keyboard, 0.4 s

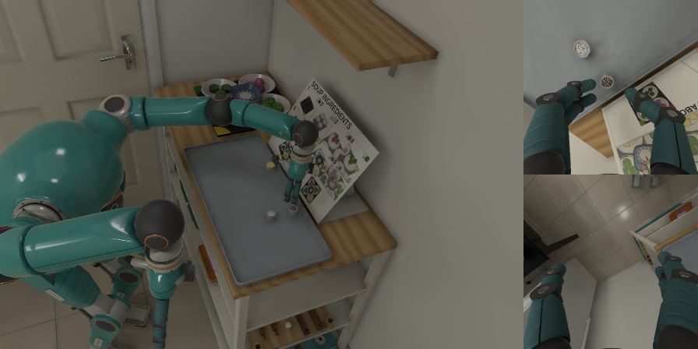R -114 728 399, 0 100 0, 15 0 99, 126, tips 0 -75 146, 12 74 147, -12 74 147. L 167 949 912, -1 100 0, 33 0 95, 41, tips 0 30 145, 12 -29 146, -12 -29 146. Base. Camera 1039, 5 69 72, 100 -7 0

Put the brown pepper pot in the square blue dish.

L> d2 f12 s6 q1
